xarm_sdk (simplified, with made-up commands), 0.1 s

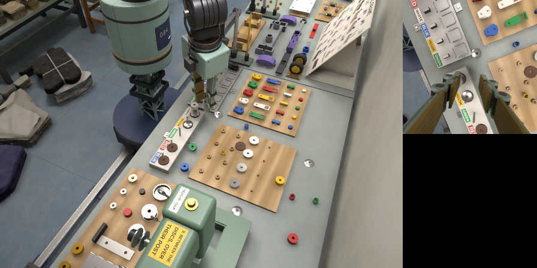R 512 -386 892, -5 11 -99, 86 -50 -10, 42. Base. Camera 817 -1062 1590, -27 59 -76, 91 42 0
arm.set_servo_cartesian([511.6, -386.4, 891.5, -174.2, -3.6, 59.3])
arm.set_gripper_position(204)
base.move(0.0, 0.0, 0.0)

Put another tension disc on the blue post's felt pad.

arm.set_servo_cartesian([522.2, -372.0, 888.0, -175.0, -1.6, 42.4])
